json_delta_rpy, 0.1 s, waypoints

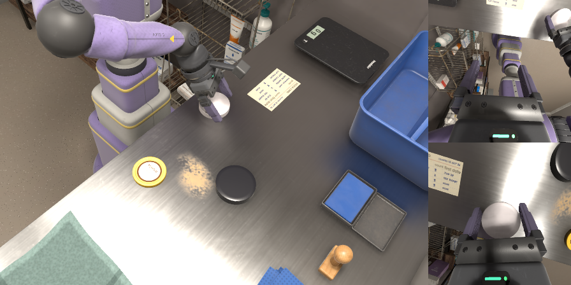R 394 -43 59, 48 21 -85, 39 -92 0, 65. L 324 140 254, 0 0 -100, 0 -100 0, 68. Camera 695 -485 699, -32 46 -83, 75 66 8

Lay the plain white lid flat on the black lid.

{"right": {"position": {"x": 13.2, "y": -15.0, "z": 0.0}, "rotation": {"roll": 0.1, "pitch": 0.0, "yaw": -0.3}, "grip": 0.88}, "left": {"position": {"x": -0.2, "y": 0.1, "z": 0.0}, "rotation": {"roll": 0.0, "pitch": -0.1, "yaw": 0.0}}}
